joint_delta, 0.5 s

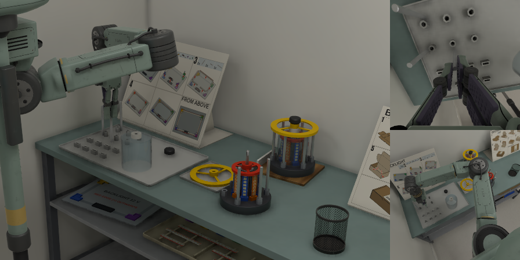R joints 32 100 -95 109 -82 82 89, 664 180 107, 0 0 -100, -21 -98 0, 7. Torso joints 587. Camera -604 -1301 827, 70 61 -37, 67 -75 2

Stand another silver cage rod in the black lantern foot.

R519520529503528519486493
